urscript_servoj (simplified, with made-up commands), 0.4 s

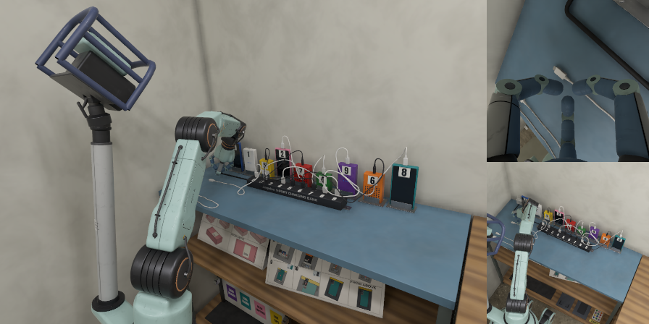R joints -24 23 72 27 65 96, 511 346 51, -5 51 -86, 12 -85 -51, 15, tips 0 -16 133, 13 7 133, -13 8 133. Torso joints 69. Base. Camera -294 -567 527, 69 64 -34, 65 -75 -11
servoj([-0.4226, 0.4003, 1.2601, 0.4641, 1.1341, 1.6747])
rq_move(229)
set_thumb([0.000, -0.016, 0.133])
set_index([0.013, 0.007, 0.133])
set_middle([-0.013, 0.008, 0.133])
set_torso([0.069])
set_base([0.000, 0.000, 0.0000])

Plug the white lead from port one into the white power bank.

servoj([-0.4148, 0.4149, 1.2570, 0.4943, 1.1402, 1.6702])
rq_move(228)
set_thumb([0.000, -0.015, 0.132])
set_index([0.012, 0.008, 0.132])
